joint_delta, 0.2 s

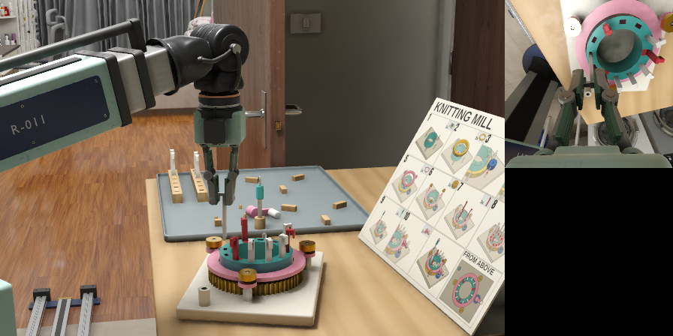R joints 10 102 25 25 0 -102 -43, 542 -85 155, 0 0 -100, 54 -84 1, 12. Torso joints 666. Base. Camera -260 -863 479, 72 64 -24, 66 -75 -1

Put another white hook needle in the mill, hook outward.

R501494499499500506499488 B500500500
